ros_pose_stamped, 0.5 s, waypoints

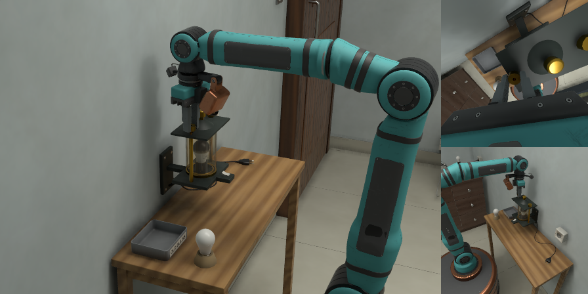R 517 -175 1039, 0 0 -100, -53 -85 0, 24. Camera 335 1326 1662, 6 -91 -41, -100 -7 1
pose: {position: {x: 0.5175, y: -0.1749, z: 1.0389}, orientation: {x: 0.961, y: -0.277, z: 0.000, w: 0.000}}
gripper: {position: 0.0241}

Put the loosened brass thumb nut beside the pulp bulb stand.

pose: {position: {x: 0.5074, y: -0.1392, z: 1.0458}, orientation: {x: 0.857, y: -0.515, z: -0.001, w: 0.001}}
gripper: {position: 0.0001}
